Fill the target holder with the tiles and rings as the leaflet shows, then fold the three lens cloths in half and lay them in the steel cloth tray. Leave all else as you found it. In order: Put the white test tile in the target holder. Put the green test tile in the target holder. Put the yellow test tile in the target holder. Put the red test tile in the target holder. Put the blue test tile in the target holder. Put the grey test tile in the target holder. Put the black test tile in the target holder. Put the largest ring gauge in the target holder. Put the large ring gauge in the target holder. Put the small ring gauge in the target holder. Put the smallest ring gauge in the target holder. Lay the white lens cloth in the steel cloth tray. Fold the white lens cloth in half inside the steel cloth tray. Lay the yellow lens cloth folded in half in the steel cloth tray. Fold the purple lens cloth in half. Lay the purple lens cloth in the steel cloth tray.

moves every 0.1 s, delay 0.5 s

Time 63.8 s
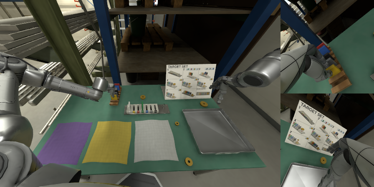C544 R607594348500600500531500595104t509490633i525612635m507613635r489613631e650534253 L442638389499600500499500400000t517460634i517439635m507452572r489455563e379540321 E510544

L500465499t501485495e498477494
L502464498500502500500t501485495e498477493
L504466497500504500500t501485495e498481493
L508476494500508500500t501485495e499486495
L511487492500512500500t501485495
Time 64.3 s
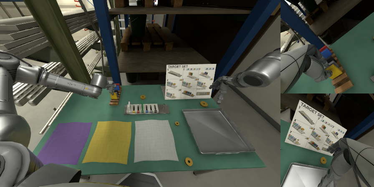C544 R607594348500600500531500595104t509490633i525612635m507613635r489613631e650534253 L442628389500600501499501400000t517460634i517439635m507451568r489454560e378534319 E510544

L513495492499514500500t501485495
L514497492499514500500t501485495
L514499491500514500500t501485495
L513500491500515500500t501485495
L513500491500515500500t501485495
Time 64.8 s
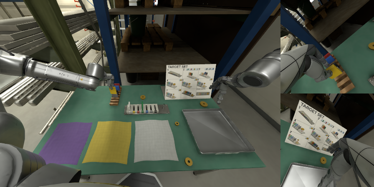C544 R607594348500600500531500595104t509490633i525612635m507613635r489613631e650534253 L445615388500600501490501400000t517460634i517440635m507451568r489454560e376526315 E510544

L514499491500514499500t501485494
L514500490500514499500t501485494i503516493
L514500490500514500500t500485495
L514499491500514500500t500485495e509493506
L514499492500514499500t500484495
